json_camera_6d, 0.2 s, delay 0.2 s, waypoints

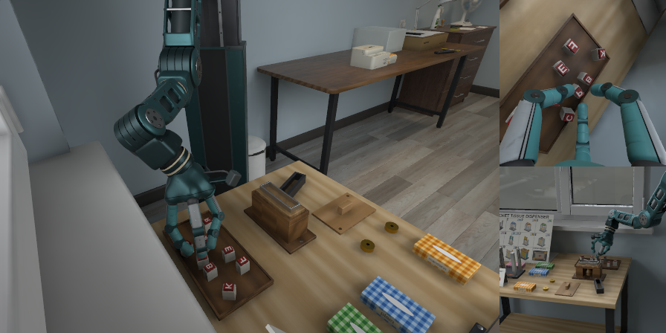R -95 152 538, 17 98 5, -69 16 -70, 30, tips 0 -24 152, 20 12 152, -20 12 152. Base. Camera 470, -2 -85 -53
{"arm": {"position": [-0.095, 0.152, 0.538], "rotation": [0.699, -0.085, -0.710, -0.694, 0.159, -0.702], "gripper": 0.030, "thumb": [0.000, -0.024, 0.152], "index": [0.020, 0.012, 0.152], "middle": [-0.020, 0.012, 0.152]}, "base": [0.000, 0.000, 0.000]}

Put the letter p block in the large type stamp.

{"arm": {"position": [-0.090, 0.172, 0.540], "rotation": [0.704, -0.088, -0.705, -0.688, 0.163, -0.707], "gripper": 0.030, "thumb": [0.000, -0.024, 0.152], "index": [0.021, 0.012, 0.152], "middle": [-0.020, 0.012, 0.152]}, "base": [0.000, 0.000, 0.000]}
